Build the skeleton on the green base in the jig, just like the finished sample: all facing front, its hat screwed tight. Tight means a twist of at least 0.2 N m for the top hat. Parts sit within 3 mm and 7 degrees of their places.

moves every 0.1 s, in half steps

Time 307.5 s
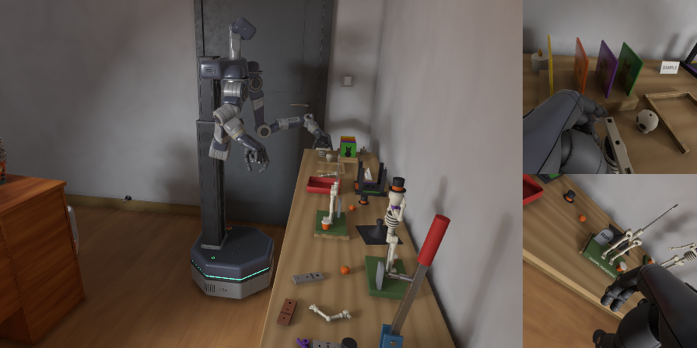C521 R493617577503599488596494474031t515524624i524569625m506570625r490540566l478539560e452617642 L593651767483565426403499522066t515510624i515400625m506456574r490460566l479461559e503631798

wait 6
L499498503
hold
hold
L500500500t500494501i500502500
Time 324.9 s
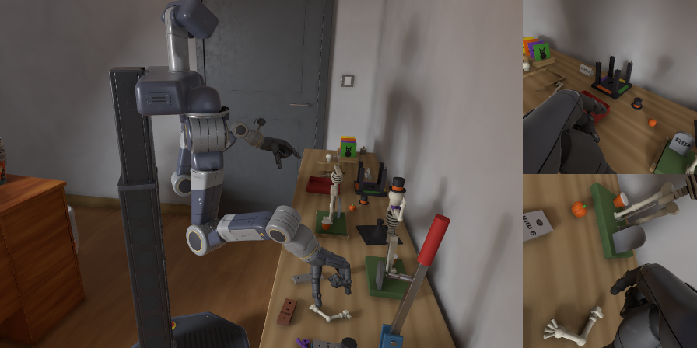C521 R543649433518593467588500547053t515501625i515593625m506544574r490540566l479539560e459634477 L526615594553573457427513432072t515512623i515395624m506456574r490460566l478461559e423632578

L452526573510534502500
L450524573510534502500
L450522573510534502500
L454522567510532502500
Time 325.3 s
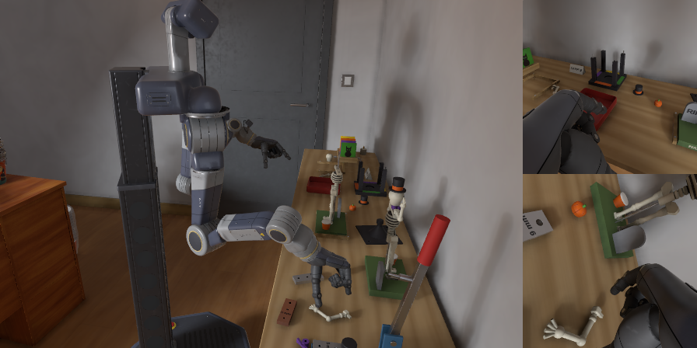C521 R543650433518593467588500547053t515501625i515593625m506544574r490540566l479539560e459634477 L515621611541577450413516453072t515512623i515395624m506456574r490460566l478461559e430633577

L459518560508530503500
L466514546508524503500
L476510533505516502500
L486506517503508501500
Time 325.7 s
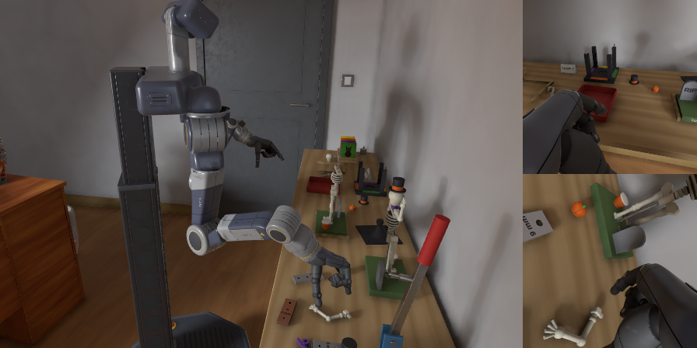C521 R543649433518593467588500547053t515501625i515593625m506544574r490540566l479539560e459634477 L508624620532579448407517468072t515512623i515395624m506456574r490460566l478461559e441633583

hold
hold
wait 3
R499500498 L500500500
hold
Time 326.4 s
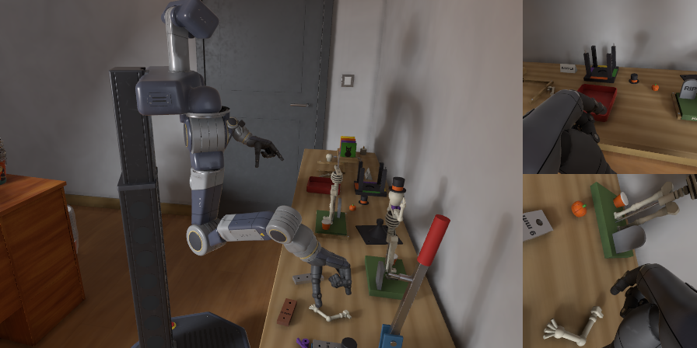C521 R543650433518593467588500547053t515501625i515593625m506544574r490540566l479539560e459634477 L508625620531580448407516468072t515512623i515395624m506456574r490460566l478461559e442633584

L499500498
R500500500
hold
R499502498
R501518493
R505534487
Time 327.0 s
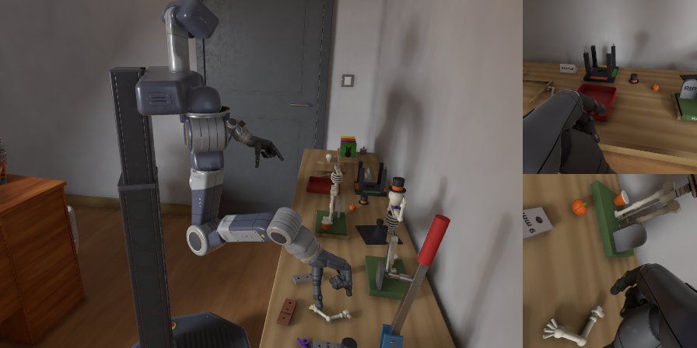C521 R543651432518593467588500547053t515501625i515593625m506544574r490540566l479539560e459634477 L508625620531580448407516468072t515512623i515395624m506456574r490460566l478461559e441633584

R505534487
R504526489
R503522492
R501520493
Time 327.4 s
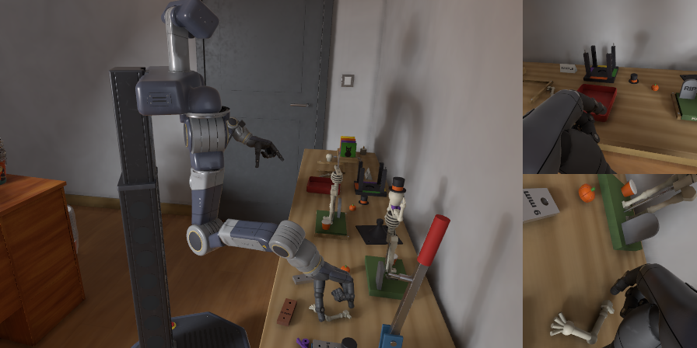C521 R545658430518593467588500547053t515501625i515593625m506544574r490540566l479539560e459634477 L508625620531580448407516468072t515512623i515395624m506456574r490460566l478461559e441633584

hold
hold
hold
R498502501t500502499i500494500
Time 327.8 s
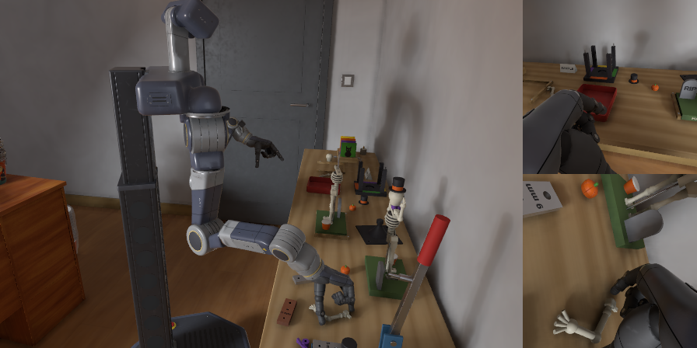C521 R545660429518593467588500547053t515501625i515593625m506544574r490540566l479539560e459634477 L508625620531580448407516468072t515512623i515395624m506456574r490460566l478461559e441633584

hold
R499502498t500503500i500494500
R499500498t500506500i500494500
Ri500494500
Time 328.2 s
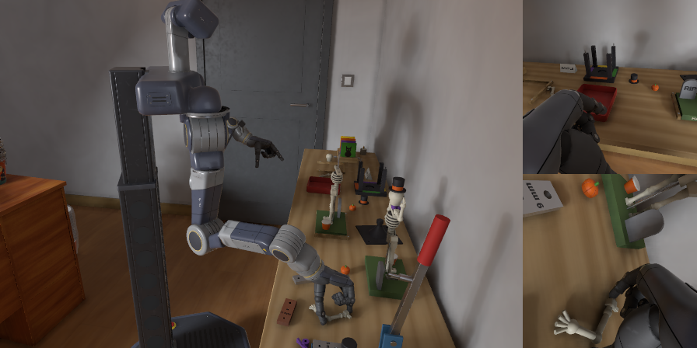C521 R545660429518593467588500547044t515505624i515585625m506544574r490540566l479539560e459634477 L508625620531580448407516468072t515512623i515395624m506456574r490460566l478461559e441633584

Rt500505500i500494500
Rt500505500i500495500
Rt501500500i500499500
Rt501505500i501495500m500500499r500500499l500500499
R497496499t501509500i501491500m500500497r500500497l500500497
R499476503t501511500i501489500
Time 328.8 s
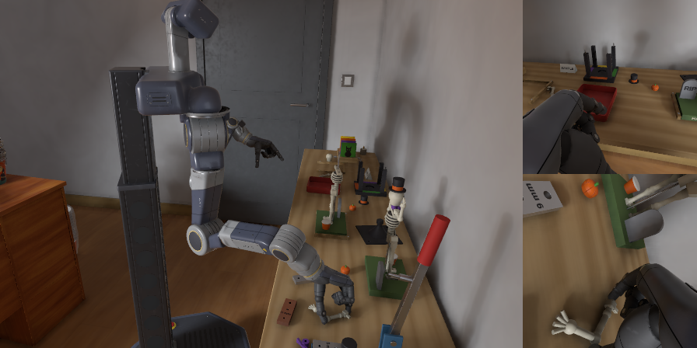C521 R545659429518593467588500547040t515508624i515582625m506544572r490540564l479539558e459634477 L508625620531580448407516468072t515512623i515395624m506456574r490460566l478461559e441633584

R502454508504502500500t500511500i501489499m500500497r500500497l501500497
R504450529513508499500t500511500m500500497r500500497
R507456549520514495500m500500497l501501498
R512462565526518495500m500500497r500500497l500500498
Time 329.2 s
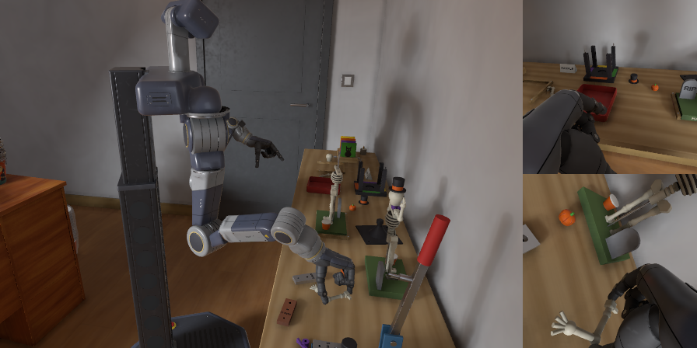C521 R547649437518595476591493540040t514508624i515581625m506544568r491540561l479540555e459633476 L508625620531580449407516468072t515512623i515395624m506456574r490460566l478461559e441633584

R515462572528518494500
R514464575530518493500t501512499m500500497r499500497l500500498
R513464576530520493500
R513464576530520493500m500500497r500501498l500501498
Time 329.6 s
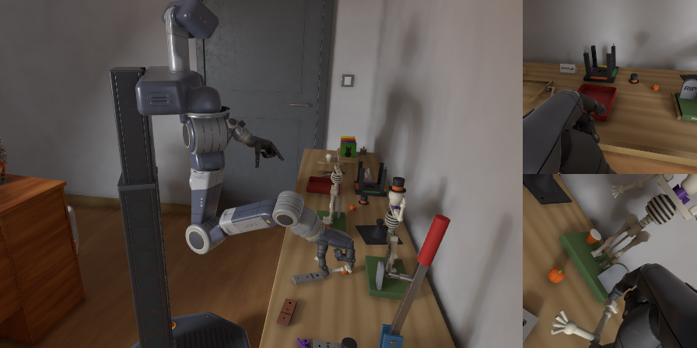C521 R550641455520598495596481523039t515508624i515581625m506544565r490540558l479540553e458634480 L508625620531580448407516468072t515512623i515395624m506456574r490460566l478461559e441633584

R514464573530520493500
R514464573531518495500
R514464573530518493500t501511500m500501499r499501499l500501499
R514464573530520493500
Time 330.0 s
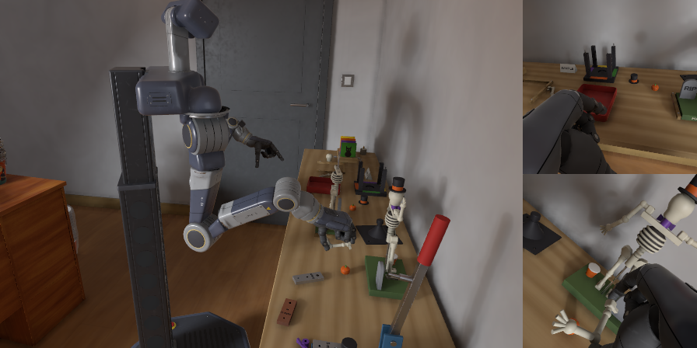C521 R554633472526596514596474504040t515508624i515581625m506544563r490542557l478541551e455633483 L508625620531580448407516468072t515512623i515395624m506456574r490460566l478461559e441633584

R512464574530520493500
R513464576530520493500r500502499
R513466576531520495500
R512466574531518495500
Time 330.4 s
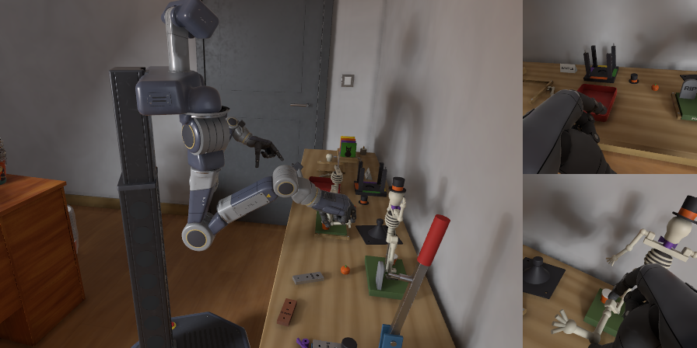C521 R557625489533589530594471483040t515508624i515581625m506545563r490543556l478542551e453633484 L508625620531580448407516468072t515512623i515395624m506456574r490460566l478461559e441633584

R512466574530518493500
R514464575530520493500
R514466573530520493500
R512470569530518493500
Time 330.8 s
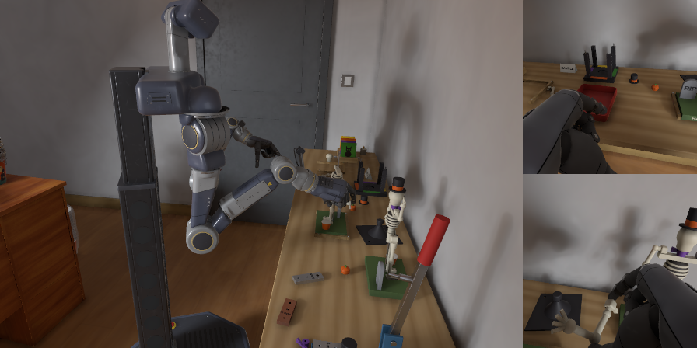C521 R561618506543579543589472463040t515508624i515581625m506545563r490543556l478542551e455633480 L508625620531580448407516468072t515512623i515395624m506456574r490460566l478461559e441633584

R509472564526516495500e535500462
R507476549520514495500e541498459
R506482532516510497500
R500490520510504498500
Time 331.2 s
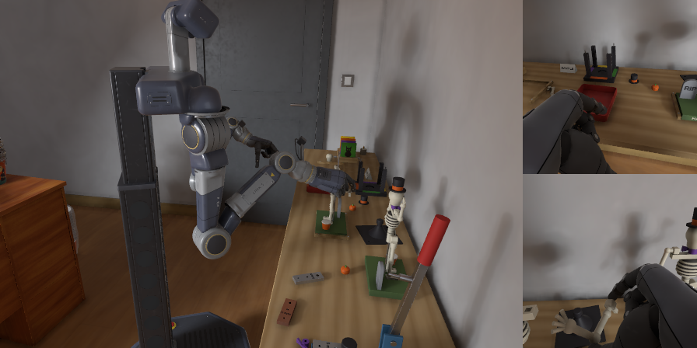C521 R563613517549571550584475452040t515508624i515581625m506545563r490543556l478542551e462633472 L508625620531580448407516468072t515512623i515395624m506456574r490460566l478461559e441633584

hold
hold
hold
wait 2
R499500498
